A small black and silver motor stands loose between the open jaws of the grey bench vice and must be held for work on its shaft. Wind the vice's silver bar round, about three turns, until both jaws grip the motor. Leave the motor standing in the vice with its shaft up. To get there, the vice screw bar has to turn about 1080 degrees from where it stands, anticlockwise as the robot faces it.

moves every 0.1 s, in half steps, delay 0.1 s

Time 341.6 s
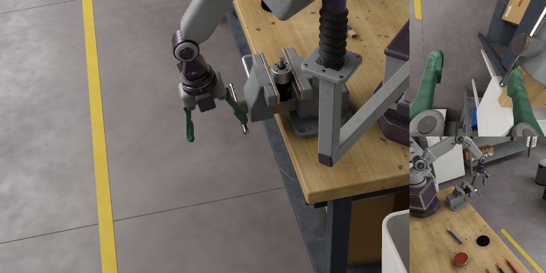C544 R487743511517599503597483517100

R503514494
R504516496
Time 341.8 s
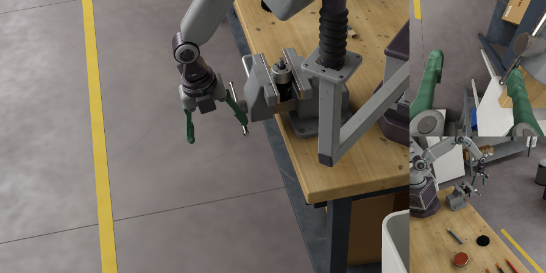C544 R487744511517599503597483518100

R503516497
R503518497
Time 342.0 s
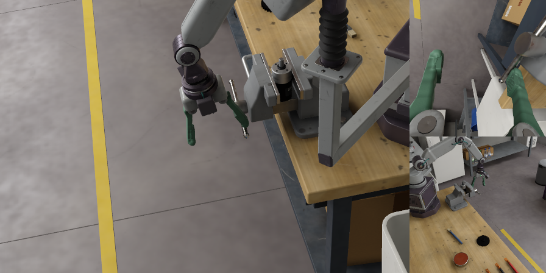C544 R487745510517599503597483518100

R503516497
R500516497
